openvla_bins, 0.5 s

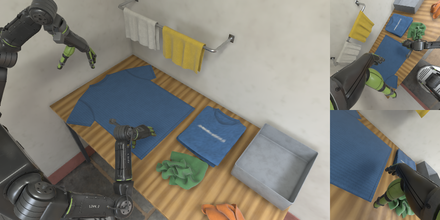R -121 152 1173, 1 63 78, 67 -58 47, 96, tips 15 -12 123, 21 106 124, 4 106 125, -13 107 122, -28 104 102. L -328 -165 839, -33 67 66, -81 16 -57, 96, tips 15 12 123, 21 -106 124, 4 -106 125, -13 -107 122, -28 -104 102. Base. Camera 1924, 0 -65 -76

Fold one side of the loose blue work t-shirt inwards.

128 128 128 128 128 128 255 128 128 128 128 128 128 128 128 128 128 128 128 128 128 128 144 158 210 106 147 170 255 128 128 128 128 128 128 128 128 128 128 128 128 128 128 128 128 128 128
